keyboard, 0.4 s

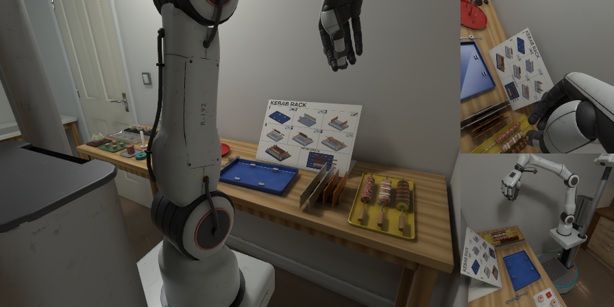R 299 67 771, 20 96 -19, 13 16 98, 10, tips 21 51 177, 30 82 178, 6 82 178, -18 82 173, -40 85 155. Base. Camera 529, -3 38 92, 100 7 0

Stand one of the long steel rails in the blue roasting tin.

> a3 f20 w32 i1 q24
